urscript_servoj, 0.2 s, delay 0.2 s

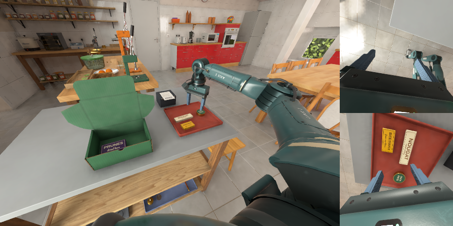R joints 88 55 -79 74 -94 99 -94, 531 -397 109, -1 0 -100, 93 38 -1, 74. L joints 155 88 -135 103 97 -109 15, 353 484 187, 0 0 -100, 0 -100 0, 110. Torso joints 324. Base. Head -26 36. Camera 108 -38 447, 73 -35 -59, -43 -90 0
servoj([1.5329, 0.9582, -1.3822, 1.2860, -1.6344, 1.7246, -1.6373]) # right
rq_move(83) # right
servoj([2.7031, 1.5316, -2.3592, 1.7905, 1.6850, -1.8970, 0.2612]) # left
rq_move(0) # left
set_torso([0.324])
set_base([0.000, 0.000, 0.0000])
set_head([-0.4495, 0.6311])

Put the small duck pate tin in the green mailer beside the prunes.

servoj([1.5449, 0.9424, -1.3879, 1.0660, -1.6716, 1.7147, -1.8989]) # right
set_head([-0.4480, 0.6310])
